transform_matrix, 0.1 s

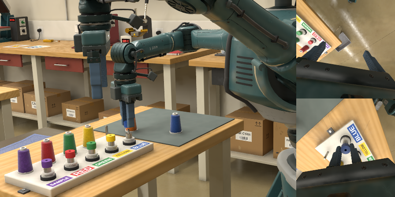R 416 -278 88, 0 0 -100, -51 86 0, 25. L 448 129 280, 0 0 -100, 0 100 0, 110. Base. Camera 339 1143 479, 1 -98 -22, -100 0 -5
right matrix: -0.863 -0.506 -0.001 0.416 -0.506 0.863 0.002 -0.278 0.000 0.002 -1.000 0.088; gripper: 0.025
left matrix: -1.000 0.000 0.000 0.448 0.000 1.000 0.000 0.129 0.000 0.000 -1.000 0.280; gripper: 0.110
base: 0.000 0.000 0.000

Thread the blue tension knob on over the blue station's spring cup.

right matrix: -0.862 -0.506 0.005 0.415 -0.506 0.862 -0.002 -0.278 -0.003 -0.005 -1.000 0.088; gripper: 0.000
left matrix: -1.000 0.000 0.000 0.448 0.000 1.000 0.000 0.130 0.000 0.000 -1.000 0.280
